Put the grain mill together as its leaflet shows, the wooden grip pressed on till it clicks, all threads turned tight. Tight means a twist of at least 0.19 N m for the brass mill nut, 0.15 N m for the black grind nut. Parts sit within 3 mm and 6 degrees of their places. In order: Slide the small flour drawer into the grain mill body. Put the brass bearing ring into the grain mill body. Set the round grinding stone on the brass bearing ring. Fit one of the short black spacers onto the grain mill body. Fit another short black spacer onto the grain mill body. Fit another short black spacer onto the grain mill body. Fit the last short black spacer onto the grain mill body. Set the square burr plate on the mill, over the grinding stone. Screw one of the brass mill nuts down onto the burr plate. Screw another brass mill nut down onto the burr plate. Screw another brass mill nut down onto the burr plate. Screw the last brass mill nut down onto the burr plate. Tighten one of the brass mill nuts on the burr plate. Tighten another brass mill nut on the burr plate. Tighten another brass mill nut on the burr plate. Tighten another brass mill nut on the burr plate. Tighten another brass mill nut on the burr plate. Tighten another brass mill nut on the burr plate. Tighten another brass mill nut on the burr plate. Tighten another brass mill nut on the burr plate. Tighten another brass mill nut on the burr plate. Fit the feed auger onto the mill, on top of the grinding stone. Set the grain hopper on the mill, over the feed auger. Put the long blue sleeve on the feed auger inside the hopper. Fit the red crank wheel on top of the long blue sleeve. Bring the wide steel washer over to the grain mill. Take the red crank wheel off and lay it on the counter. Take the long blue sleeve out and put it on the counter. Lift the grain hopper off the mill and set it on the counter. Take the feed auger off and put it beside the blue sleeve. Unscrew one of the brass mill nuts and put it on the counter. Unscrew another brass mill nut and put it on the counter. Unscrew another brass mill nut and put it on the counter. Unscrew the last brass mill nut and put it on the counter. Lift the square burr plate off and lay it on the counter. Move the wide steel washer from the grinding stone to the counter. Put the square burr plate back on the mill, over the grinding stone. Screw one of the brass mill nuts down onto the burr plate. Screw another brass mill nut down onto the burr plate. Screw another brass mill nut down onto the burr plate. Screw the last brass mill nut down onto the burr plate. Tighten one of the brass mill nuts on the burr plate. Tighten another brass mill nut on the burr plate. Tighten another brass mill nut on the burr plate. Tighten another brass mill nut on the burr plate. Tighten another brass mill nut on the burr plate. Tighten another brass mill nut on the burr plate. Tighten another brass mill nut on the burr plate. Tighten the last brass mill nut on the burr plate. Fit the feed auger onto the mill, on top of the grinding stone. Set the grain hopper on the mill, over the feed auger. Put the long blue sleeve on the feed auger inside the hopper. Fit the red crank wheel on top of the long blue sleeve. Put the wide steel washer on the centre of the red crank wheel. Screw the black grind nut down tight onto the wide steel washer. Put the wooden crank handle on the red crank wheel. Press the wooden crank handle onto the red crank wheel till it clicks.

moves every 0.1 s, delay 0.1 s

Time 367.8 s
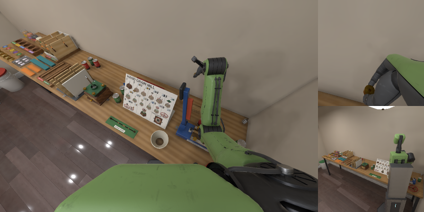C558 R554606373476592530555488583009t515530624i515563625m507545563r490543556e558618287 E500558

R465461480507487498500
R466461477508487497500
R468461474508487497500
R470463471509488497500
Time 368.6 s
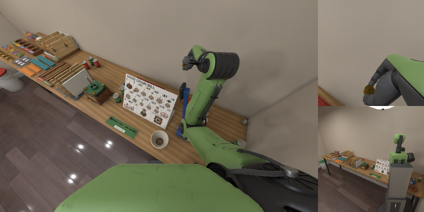C558 R532577352473586543524463590009t515530624i515563625m507545563r490543556e540616292 E500558

hold
hold
hold
hold
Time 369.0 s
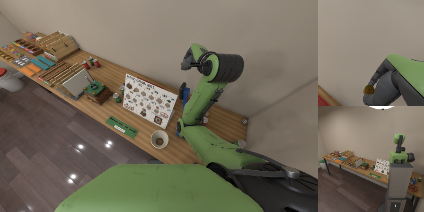C558 R530574349472585544520460590009t515530624i515563625m507545563r490543556e536614293 E500558

hold
B500500505
B500500513
B500500523
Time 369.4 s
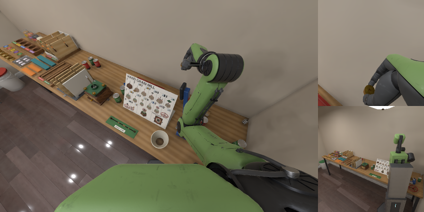C558 R530574349472585544520460590009t515530624i515563625m507545563r490543556e536614293 E500558

B500500533
B500500542
R498500500 B500500550
B500500557
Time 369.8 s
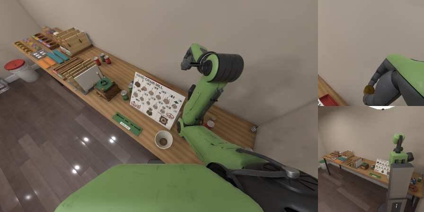C558 R530574349472585544520460590009t515530624i515563625m507545563r490543556e536614293 E500558

B500500564
B500500570
B500500575
B500500578
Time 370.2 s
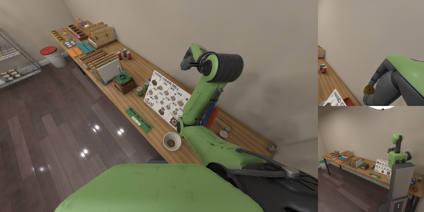C558 R529574349472585544520460590009t515530624i515563625m507545563r490543556e538614292 E500558

B500500581
B500500583
R499499500 B500500585
B500500585
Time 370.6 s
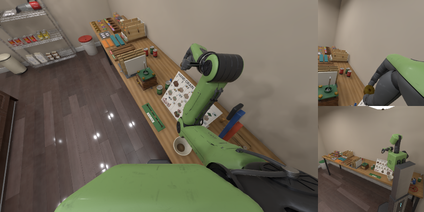C558 R530574349472585544520460590009t515530624i515563625m507545563r490543556e538614292 E500558

B500500583
R499500499500500500500 B500500580
R500500499 B500500576
B500500571
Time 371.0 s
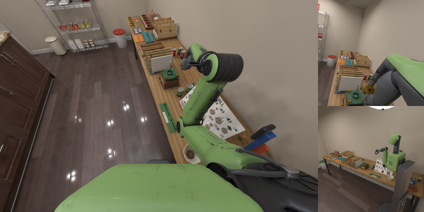C558 R529574349472585544520460590009t515530624i515563625m507545563r490543556e538614292 E500558

B501500565
B501500559
B500500551
B500500543
